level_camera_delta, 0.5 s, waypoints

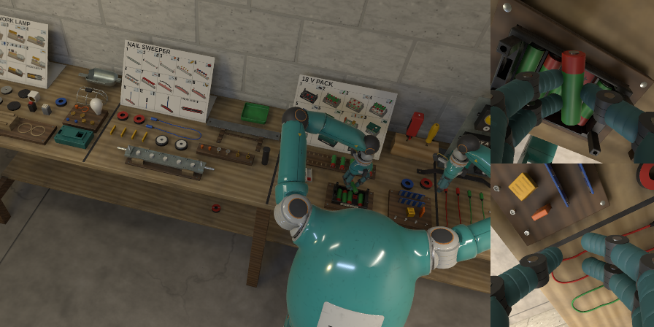R 828 1319 1045, 0 100 0, 61 0 79, 15, tips 0 -17 145, 12 16 147, -12 16 147. L 521 1407 1108, 0 100 0, 98 0 22, 13, tips 0 15 145, 12 -15 146, -12 -15 147. Base. Camera 1485, 5 76 65, 100 -6 0

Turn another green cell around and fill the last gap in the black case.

R500500500500500500501t500500500i500500500m500500500 L514522469500552500487t500493497i500505498m500506498 B500500500
